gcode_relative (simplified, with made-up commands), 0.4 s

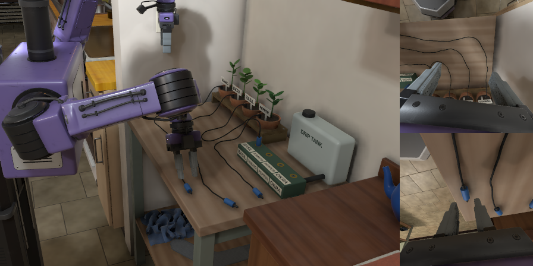R 418 -28 56, 9 -41 -91, 98 21 0, 32. L 392 437 314, 0 0 -100, 0 100 0, 94. Base. Camera 271 -1016 696, 16 88 -45, 99 -16 4

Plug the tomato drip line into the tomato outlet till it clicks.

T1 G91 G1 X0.1 Y0.1 Z-23.3
